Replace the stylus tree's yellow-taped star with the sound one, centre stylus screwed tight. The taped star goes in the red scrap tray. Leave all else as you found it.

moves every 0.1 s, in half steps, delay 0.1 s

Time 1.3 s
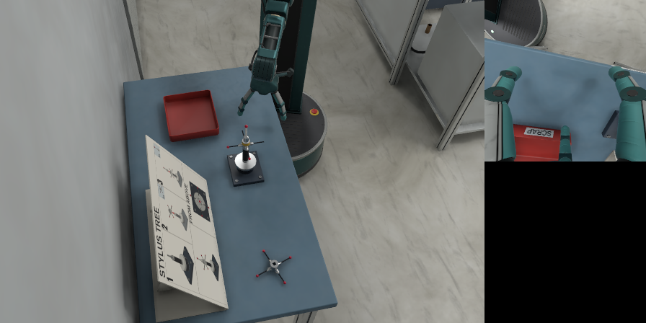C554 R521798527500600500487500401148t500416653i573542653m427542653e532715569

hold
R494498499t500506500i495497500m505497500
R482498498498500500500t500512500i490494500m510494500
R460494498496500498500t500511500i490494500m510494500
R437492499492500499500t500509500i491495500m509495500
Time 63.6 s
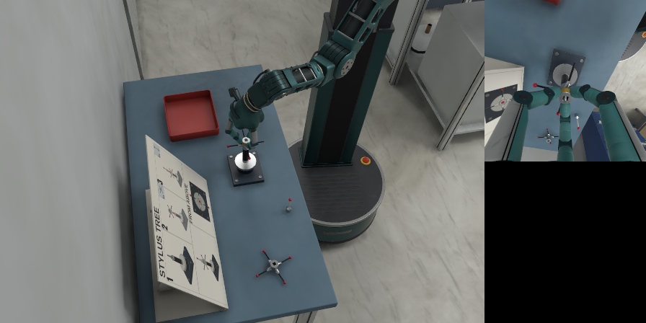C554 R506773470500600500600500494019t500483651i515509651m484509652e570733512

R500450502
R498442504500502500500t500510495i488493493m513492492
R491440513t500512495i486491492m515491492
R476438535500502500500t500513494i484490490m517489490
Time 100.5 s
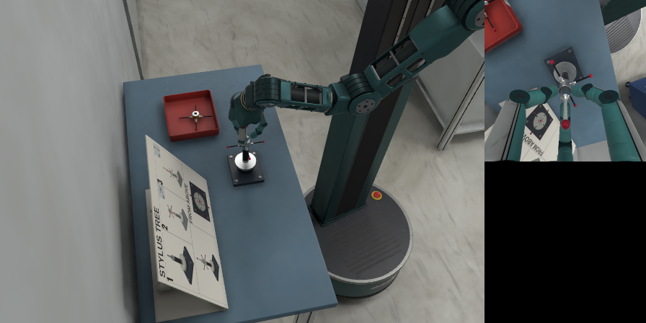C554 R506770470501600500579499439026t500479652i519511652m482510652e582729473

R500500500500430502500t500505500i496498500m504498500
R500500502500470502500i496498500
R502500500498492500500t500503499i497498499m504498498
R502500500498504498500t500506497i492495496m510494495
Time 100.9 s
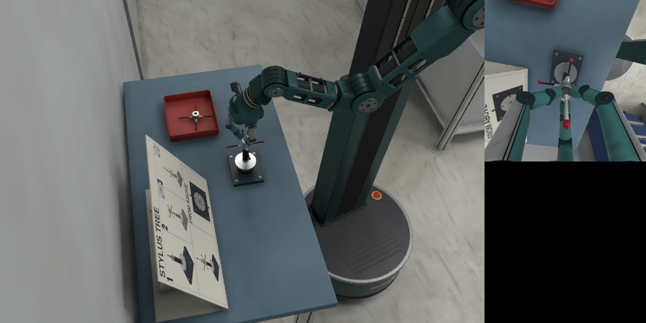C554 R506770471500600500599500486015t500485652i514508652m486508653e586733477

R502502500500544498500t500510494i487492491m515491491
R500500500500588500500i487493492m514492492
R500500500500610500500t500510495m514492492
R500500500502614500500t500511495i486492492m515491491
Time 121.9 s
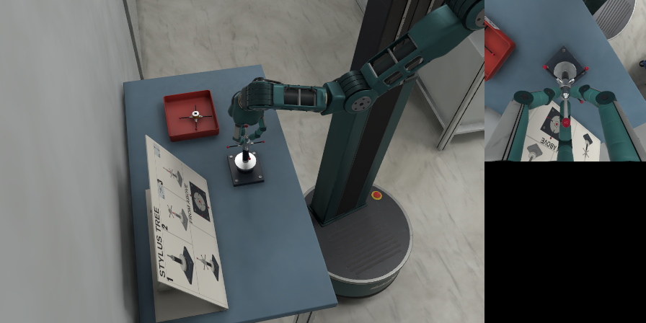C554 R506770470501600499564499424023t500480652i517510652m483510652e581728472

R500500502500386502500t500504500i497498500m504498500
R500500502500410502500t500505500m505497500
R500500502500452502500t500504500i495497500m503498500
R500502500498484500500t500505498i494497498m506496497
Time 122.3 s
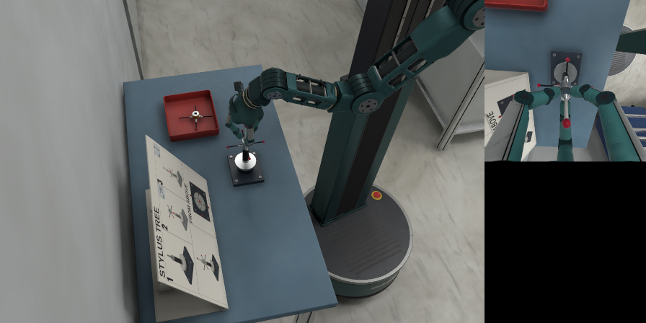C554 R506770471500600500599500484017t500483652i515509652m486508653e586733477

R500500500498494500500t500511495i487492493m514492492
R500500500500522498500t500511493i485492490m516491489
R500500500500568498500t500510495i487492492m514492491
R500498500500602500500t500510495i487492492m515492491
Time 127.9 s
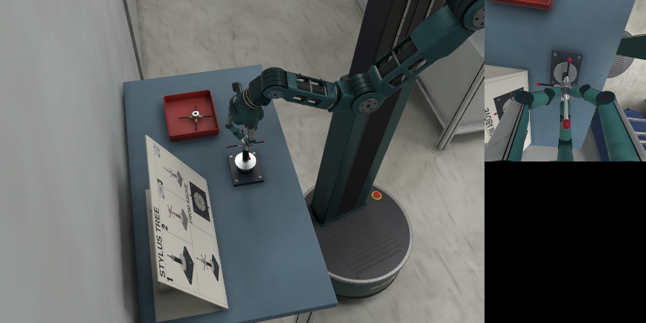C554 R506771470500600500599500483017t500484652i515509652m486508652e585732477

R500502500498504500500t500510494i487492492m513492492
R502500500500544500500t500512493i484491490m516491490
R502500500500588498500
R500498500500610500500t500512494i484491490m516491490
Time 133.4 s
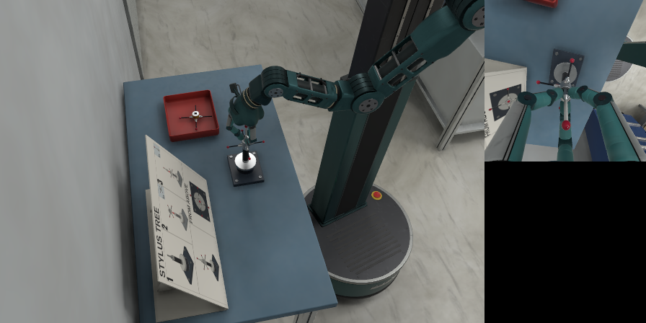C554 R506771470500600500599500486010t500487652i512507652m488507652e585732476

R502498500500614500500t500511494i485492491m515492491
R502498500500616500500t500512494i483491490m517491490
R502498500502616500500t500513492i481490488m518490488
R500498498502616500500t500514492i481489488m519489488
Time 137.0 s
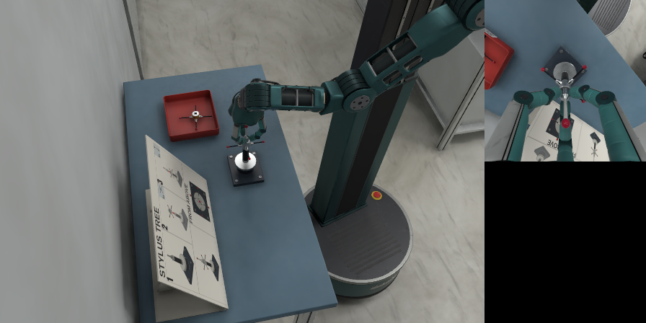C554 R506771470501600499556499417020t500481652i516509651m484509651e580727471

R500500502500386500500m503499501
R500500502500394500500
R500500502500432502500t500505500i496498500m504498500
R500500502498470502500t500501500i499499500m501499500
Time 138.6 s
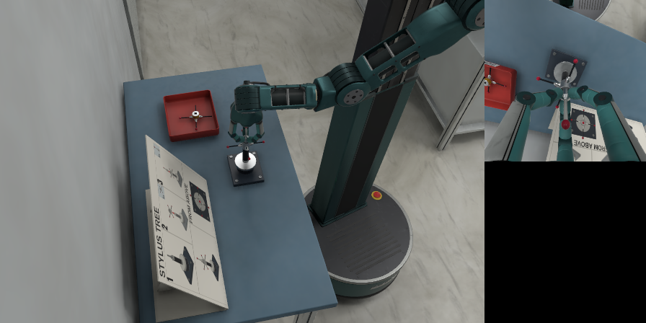C554 R506771471499600500484499401009t500487651i512507651m490506651e567711468

hold
R502498498500502500500
hold
hold
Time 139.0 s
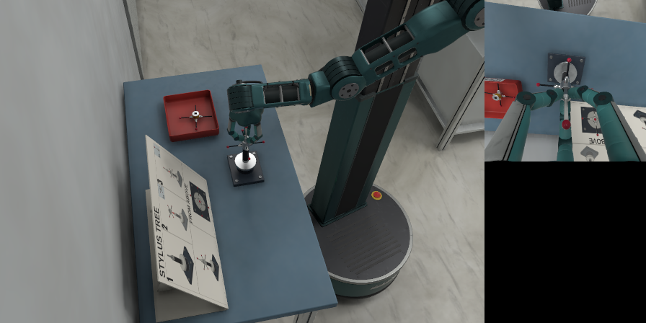C554 R506771471500600500477500403009t500488650i512507651m489506651e566710468

Rt500513493i483490489m517490489
Rt500501500i499500500m501500500
Rt500499500i501500500m499500500
Rt500499500i501501500m499500500
Rt500499499i501501499m499500499
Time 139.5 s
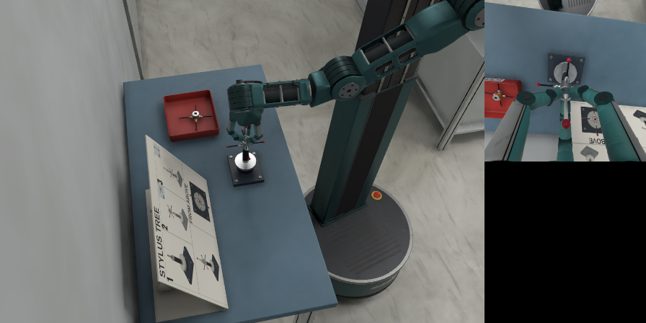C554 R506771471500600499477499403013t500485651i514508652m487507652e566710468

R500500500t500498499i502501499m499501499
Rt500490500i508504500m491505500
Rt500482501i513507501m486508501
Rt500484501i513508501m486508501
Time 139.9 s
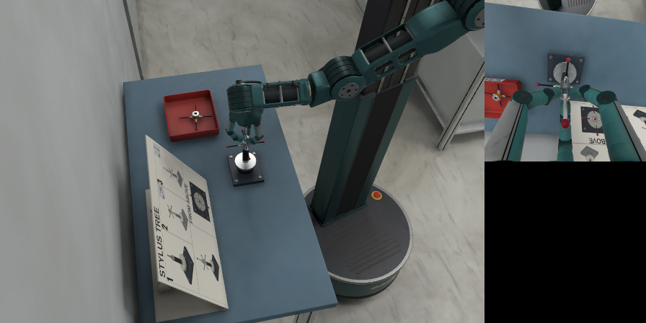C554 R506771470500600499477499403025t500479651i518510651m483510651e566710468

Rt500491501i509505501
hold
Rm498501500
R500494500i501501500
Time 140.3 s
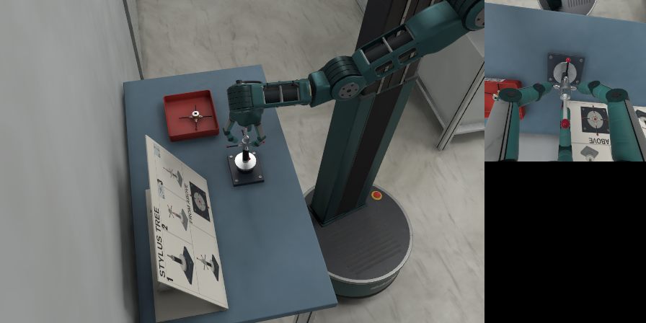C554 R506771470500600500477499403050t500466652i529516652m471516652e566710468

R502484500
R502476500500494500500
R502474500500486500500
R500472500500480500500
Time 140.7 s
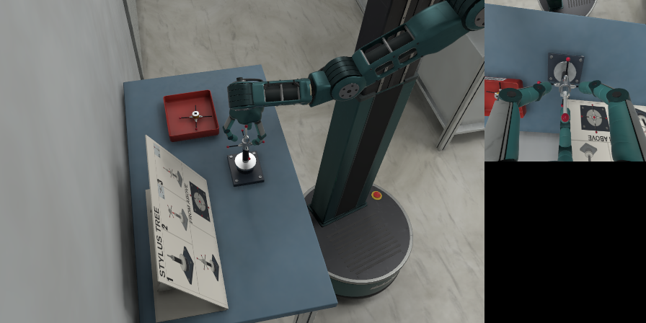C554 R506767470500600499480499402051t500466652i529517652m471517652e567712468

R500468500500474500500
R500464500500472500500
R500460502500472500500
R500458502500474500500
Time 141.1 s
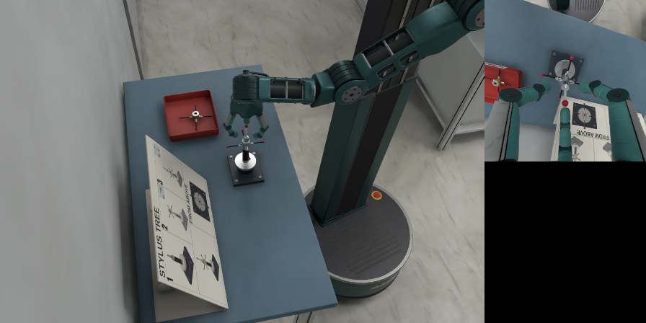C554 R506760470500600499498499400051t500466652i529517652m471517652e569714468

R502460502502478500500
R507464511500480500500
R519468530500480500500
R534474555500478500500
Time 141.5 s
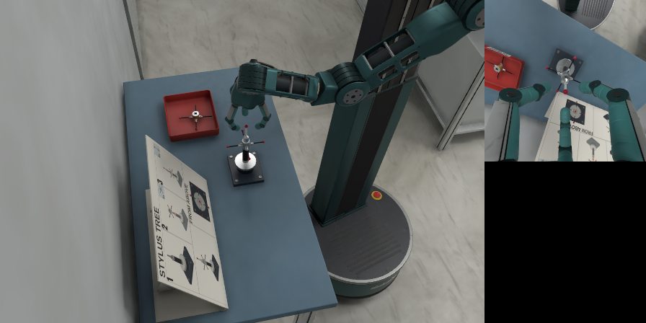C554 R506753471500600500513500401051t500466652i529517652m471517652e570716468

R550480573500472500500
R559486580500470500500
R563492578500470498500
R557496564502474498500
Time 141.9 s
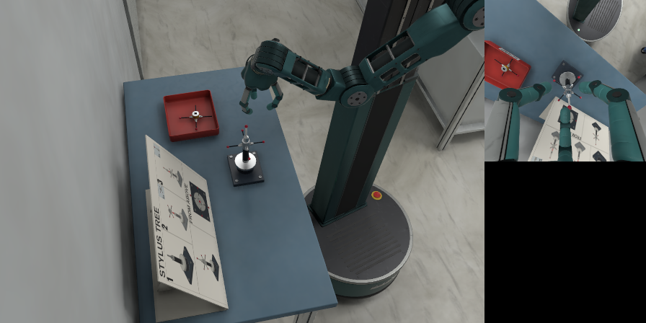C554 R517748487499600499534499406051t500466652i529517652m471517652e580728478

R550498551502478500500
R536500534500484500500
R523500522500490498500
R511500513500494498500
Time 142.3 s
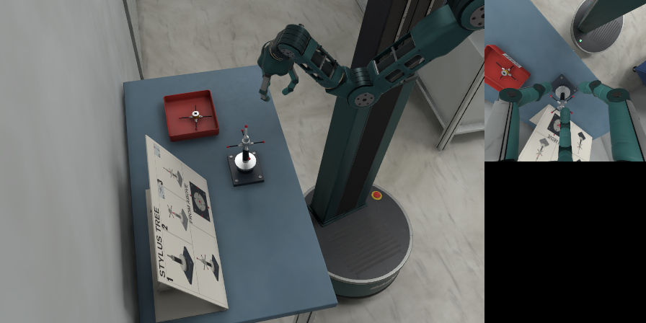C554 R527748497499600499547500412051t500466652i529517652m471517652e586733483

hold
hold
hold
hold
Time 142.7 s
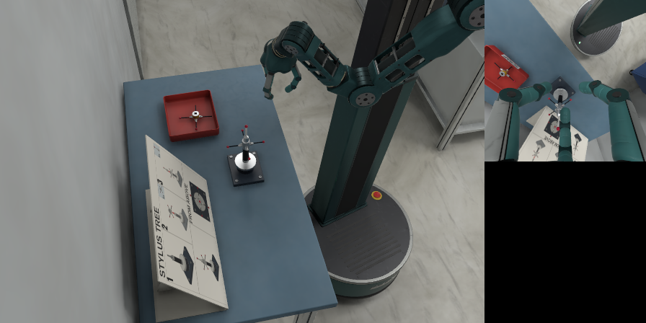C554 R528748498500600499549499413051t500466652i529517652m471517652e586733484

hold
hold
hold
hold
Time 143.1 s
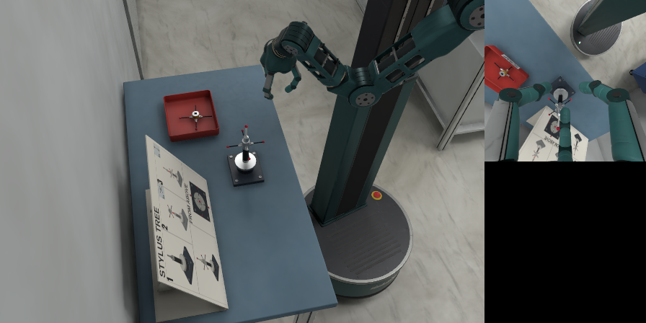C554 R528748498500600499549499413051t500466652i529517652m471517652e586733483

hold
hold
hold
hold
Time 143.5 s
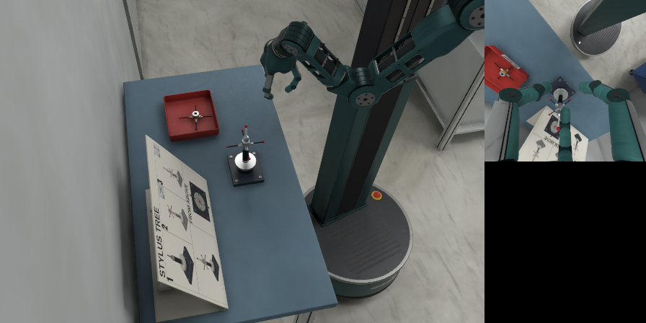C554 R528748498500600499549499413051t500466652i529517652m471517652e586733483

done
